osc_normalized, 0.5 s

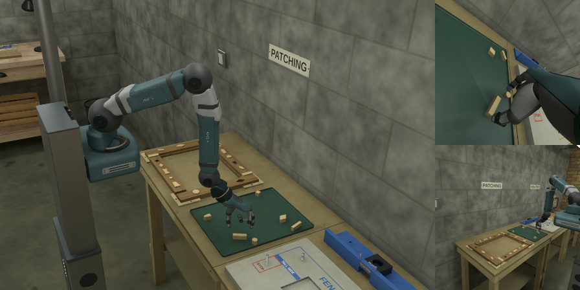R 445 -251 64, -2 -3 -100, 85 -53 0, 41, tips 15 8 124, 15 85 125, 6 43 74. Base. Camera -255 -1377 1073, 42 78 -46, 88 -47 0

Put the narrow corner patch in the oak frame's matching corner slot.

[-0.005, -0.008, -0.038, 0.000, 0.000, 0.000, 0.14, 0.000, 0.000, 0.000, 0.000, 0.000, 0.000, 0.000, 0.000, 0.000, 0.000, 0.000, 0.000]
